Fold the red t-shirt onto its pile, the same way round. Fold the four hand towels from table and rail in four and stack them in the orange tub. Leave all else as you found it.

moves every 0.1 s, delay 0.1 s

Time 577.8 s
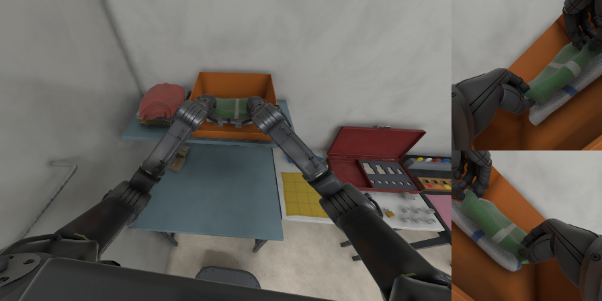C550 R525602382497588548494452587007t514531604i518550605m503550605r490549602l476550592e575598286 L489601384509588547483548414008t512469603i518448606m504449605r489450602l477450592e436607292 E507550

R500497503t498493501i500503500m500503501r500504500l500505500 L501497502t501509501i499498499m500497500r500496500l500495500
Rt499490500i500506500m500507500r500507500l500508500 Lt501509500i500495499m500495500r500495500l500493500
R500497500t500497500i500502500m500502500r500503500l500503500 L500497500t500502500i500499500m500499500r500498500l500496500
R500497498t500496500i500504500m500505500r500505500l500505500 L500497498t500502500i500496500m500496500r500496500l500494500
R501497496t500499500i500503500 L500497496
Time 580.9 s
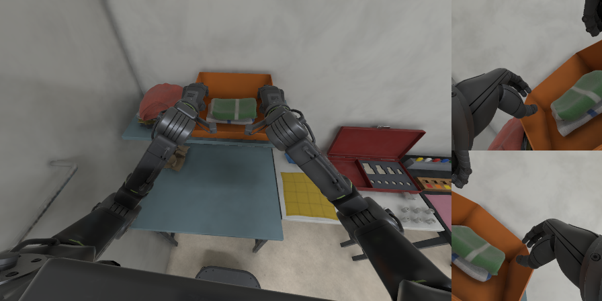C550 R530578364497571571497429571026t512520605i518559605m503558605r490559602l476560592e585602278 L484577367511570570488571431026t513480604i518442605m504441605r489441602l477439592e429611285 E507550

R503497497502502500500t500499500i500501500m500501500r500501500l501502500 L502497499502501500500t500502500i500499500m500499500r500498500l500499500
R508494496504503500500t500498500i500502500m500502500r500502500l501503500 L505494499503502499500t500503500i500497500m500498500r500497500l500498500
R514490494506505500500t500496500i500503500m500504500r500503500l500504500 L510490500505502499500t500504500i500496500m500497500r500496500l500497500
R519487492507506500500t500498500i500502500m500502500r500502500l500502500 L513486500507503498500t500502500i500498500r500498500
R522485491508507500500t500496500i500504500m500504500r500504500l500504500 L515484501508503498500t500504500i500496500m500496500r500496500l500496500
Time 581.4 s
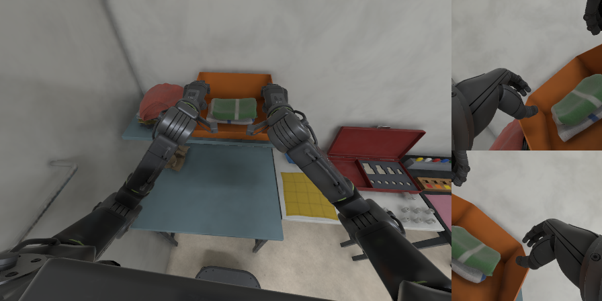C550 R533576363500568574499426568030t512518605i518561605m503561605r490561602l477563592e586602277 L486576367513568572488574433031t513483604i518439605m504439605r489438602l477437592e430611285 E507550

R523484491509508500500t500498500i500502500m500502500r500502500l500502500e510501492 L516484500509504498500t500502500i500498500r500498500l500498500
R520485491508507500500t500496500i500504500m500504500r500504500l500504500 L514486500508503499500t500504500i500496500m500496500r500497500l500496500
R516489493507505500500l500502500 L511489500507503499500i500498500
R510492495504503500500 L507492500
hold
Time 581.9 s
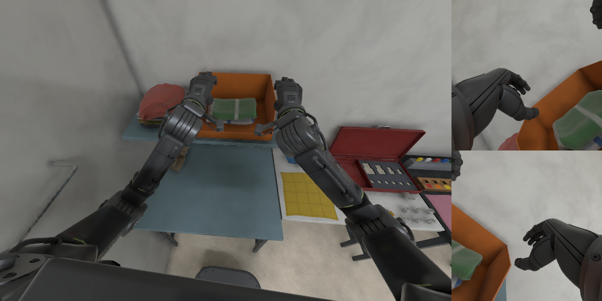C550 R541570361506559580505419559039t512514605i518565605m503566605r490566602l477568592e590603273 L492570368518559579486581442040t512487604i518435605m504434605r489435602l477432592e433611287 E507550

hold
hold
hold
B499498503
B498493513
B496486527
